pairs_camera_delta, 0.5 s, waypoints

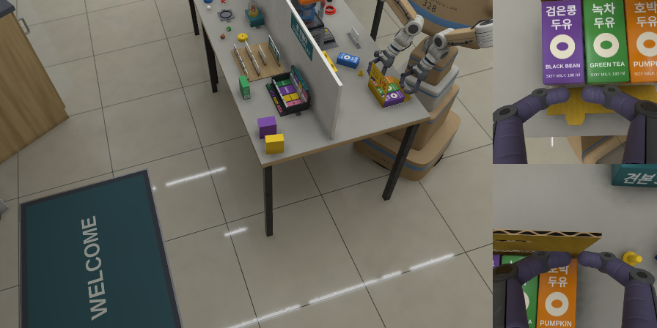R 589 -411 2127, -46 64 62, -30 -76 57, 6, tips 0 -12 130, 0 11 131. L 734 -346 2097, -45 64 63, -30 -77 57, 11, tips 0 15 130, 0 -13 131. Base. Camera 2342, -5 -58 -81

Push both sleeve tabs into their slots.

R: position x=+1 y=+0 z=-1 grip=+14 thumb thumb_x=+0 thumb_y=-6 thumb_z=+0 index index_x=+0 index_y=+8 index_z=+0 | L: position x=+0 y=+0 z=+0 grip=+13 thumb thumb_x=+0 thumb_y=+6 thumb_z=+0 index index_x=+0 index_y=-8 index_z=+0 | base forward=+0 left=+0 turn_left=+0.0
